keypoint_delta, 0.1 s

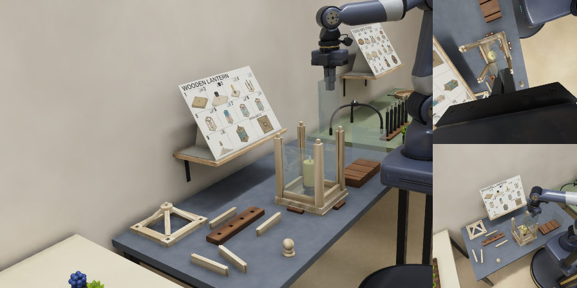R 351 309 1448, 0 100 1, 75 0 -67, 3. Base. Camera 1462, -3 31 95, 100 9 0

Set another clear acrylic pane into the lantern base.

R500508501502500495495499501 B500500500
